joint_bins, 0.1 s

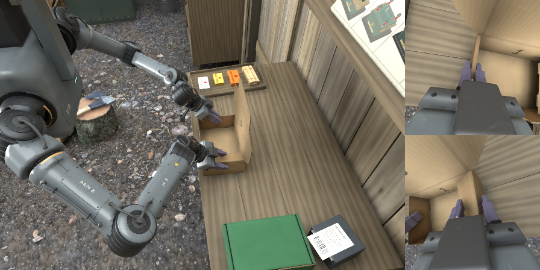R joints 58 41 -90 107 -23 -55 124, 549 -99 71, 69 16 -70, -5 -96 -27, 44. L joints 32 33 -54 102 -31 -66 88, 562 129 59, 64 -1 -76, -2 -100 0, 12. Torso joints 489. Base. Camera 434 -738 989, 4 65 -76, 99 -12 -5

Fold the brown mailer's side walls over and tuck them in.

127 123 132 125 113 124 133 92 128 128 128 128 128 128 128 18 128 128 128 128
